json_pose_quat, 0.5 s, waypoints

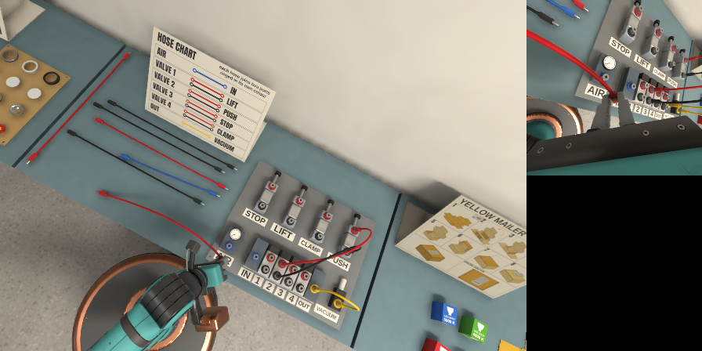R 384 -35 139, 58 -12 -81, 65 -54 54, 14. Base. Camera 369 -26 961, 33 9 -94, 68 -72 17
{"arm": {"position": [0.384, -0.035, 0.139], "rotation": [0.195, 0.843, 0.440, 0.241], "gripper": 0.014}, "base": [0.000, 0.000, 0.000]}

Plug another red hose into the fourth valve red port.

{"arm": {"position": [0.405, -0.109, 0.159], "rotation": [0.026, 0.891, 0.247, 0.380], "gripper": 0.000}}
